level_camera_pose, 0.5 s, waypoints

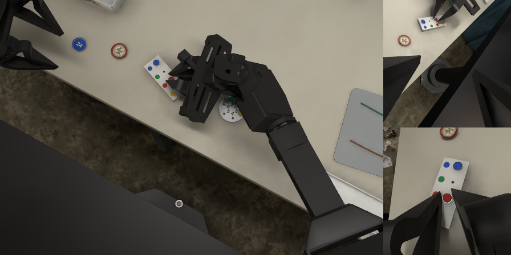R -34 827 260, -61 76 22, 34 0 94, 13. L -216 673 261, 59 76 -26, 3 -35 -94, 66. Camera 852, 0 98 20, 100 0 0
R491707315439576522534500594013 L446668315559576474503465406066

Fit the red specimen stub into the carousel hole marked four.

R492705314439577521533501594010
